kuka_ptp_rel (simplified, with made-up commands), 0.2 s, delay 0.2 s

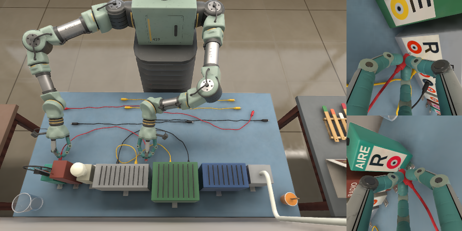R joints 89 69 -123 88 23 -19 -92, 615 -503 60, 79 0 -61, -61 0 -79, 7, tips 0 -9 145, 12 4 146, -12 4 146. L joints 81 0 -112 87 49 -86 -38, 617 -90 58, 79 -9 -60, 61 13 78, 8, tips 0 11 145, 12 -4 145, -12 -4 146. Torso joints 378. Base. Camera 861 32 1007, -44 1 -90, 0 100 1

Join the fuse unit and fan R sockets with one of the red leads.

R: PTP_REL {A1 -1.81, A2 -0.47, A3 1.80, A4 -1.00, A5 -1.93, A6 0.64, A7 0.72}
R: GRIP(0.0)
L: PTP_REL {A1 -0.12, A2 -0.16, A3 -0.10, A4 -0.91, A5 -0.32, A6 0.89, A7 -0.55}
L: GRIP(0.0)
